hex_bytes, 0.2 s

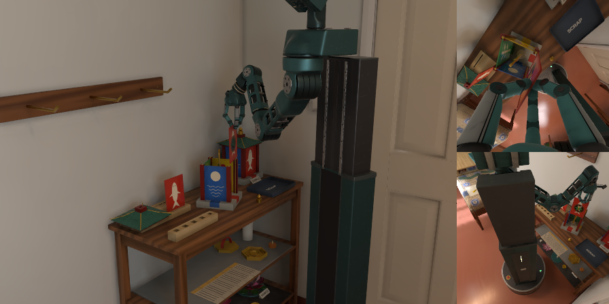R 25 425 2003, -3 100 4, 93 4 -36, 0, tips 0 -12 152, 5 3 151, -6 4 152. Base. Camera 782, 0 26 96, 100 1 0

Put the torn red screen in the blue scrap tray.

97189D8627A294F663F6E800800800800800800800800800800800800
